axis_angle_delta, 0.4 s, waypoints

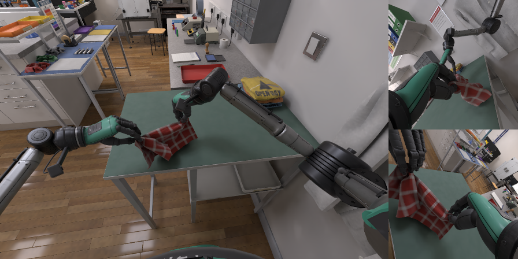R 521 -30 1028, 4 2 -100, 77 64 5, 0, tips 16 43 123, 21 57 126, 4 56 125, -13 50 122, -27 51 110. L 441 129 1030, 18 -65 -74, -19 71 -67, 0, tips 16 -47 121, 22 -57 125, 4 -54 125, -13 -51 122, -27 -52 109. Base. Head -8 45. Camera 92 -11 1423, 68 -10 -73, -14 -99 0

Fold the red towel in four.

right position: -3.2 -2.2 3.2; rotation: 0.06 -0.09 -0.99 9.5; thumb: 0.2 2.3 -1.1; index: -0.2 -1.7 -0.7; middle: 0.0 -0.8 -0.4; ring: 0.0 0.0 0.0; little: -0.1 0.1 0.0
left position: -0.6 -0.4 3.1; rotation: 0.03 0.02 1.00 2.0; thumb: 0.2 -1.8 -0.9; index: -0.2 1.4 -0.6; middle: 0.1 0.7 -0.3; ring: 0.0 -0.1 0.0; little: 0.0 -0.1 0.0
base: 0.0 0.0 0.0
